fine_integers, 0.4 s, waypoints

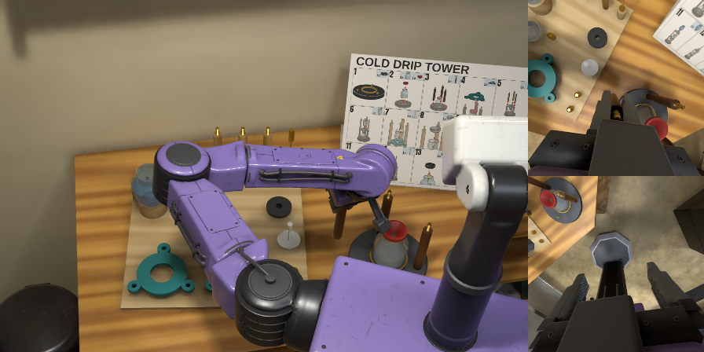R 342 -109 409, 0 0 -100, 0 -100 0, 94. L 494 210 182, 34 25 -91, 58 -81 0, 19. Base. Camera -529 100 1377, 65 17 -74, 28 -96 2
34179,-10854,40862,31410,-20,6,9400,49423,21004,18247,-28030,-8981,-6198,1883,0,0,0

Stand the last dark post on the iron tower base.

34185,-10887,40866,31420,-19,16,9400,45798,13319,17161,-28085,-8863,-6208,904,0,0,2
